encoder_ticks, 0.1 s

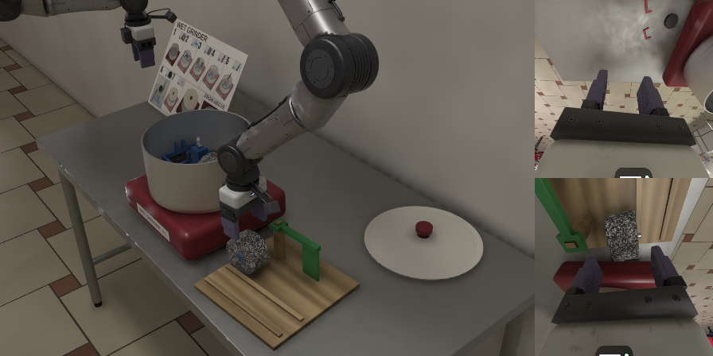R joints -36 46 -58 102 -14 -48 5, -73 -266 140, 0 0 -100, -96 29 0, 76. L joints 10 45 -52 120 34 -88 20, 301 220 303, 0 0 -100, -60 -80 0, 48. Torso joints 651. Base. Camera -1054 -811 987, 75 37 -55, 42 -91 -4
1642,2571,1384,3209,1884,1502,2106,76,2162,2559,1455,3411,2437,1047,2272,48,651,0,0,2048

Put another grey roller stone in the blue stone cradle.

1643,2561,1386,3196,1879,1501,2110,76,2162,2559,1455,3411,2437,1047,2272,48,651,0,0,2048
